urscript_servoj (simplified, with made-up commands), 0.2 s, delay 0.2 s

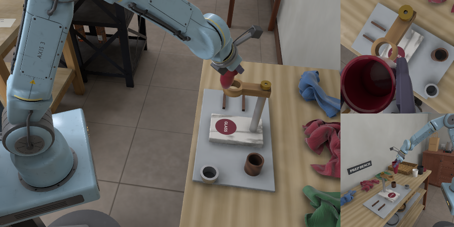R joints -2 20 -10 109 48 25 106, 627 -9 345, 62 18 -76, 27 -96 0, 58. Torso joints 584. Base. Camera 243 -598 890, 21 65 -73, 95 -31 -1
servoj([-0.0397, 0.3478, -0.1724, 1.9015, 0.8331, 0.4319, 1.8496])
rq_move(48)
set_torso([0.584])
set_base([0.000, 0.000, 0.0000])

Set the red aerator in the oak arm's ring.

servoj([-0.0474, 0.3656, -0.1743, 1.8809, 0.8296, 0.4347, 1.8585])
rq_move(82)
set_base([0.000, 0.000, -0.0001])
